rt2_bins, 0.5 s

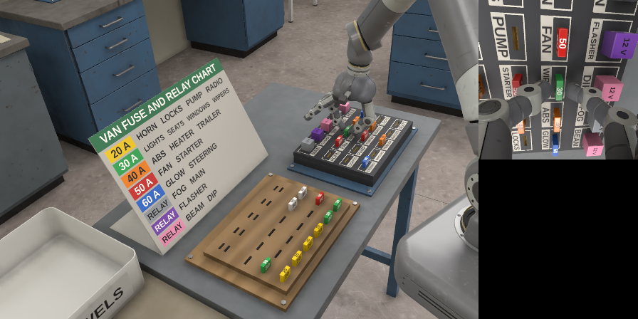R 604 -192 48, 10 4 -99, 94 33 10, 15, tips 0 -20 176, 30 116 164, 0 18 178, -30 116 164. Camera -207 689 799, 69 -43 -58, -58 -81 -9

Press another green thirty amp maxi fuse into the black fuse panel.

0 108 171 161 128 128 128 226 128 127 128 128 130 126 128 129 128 128 131 126
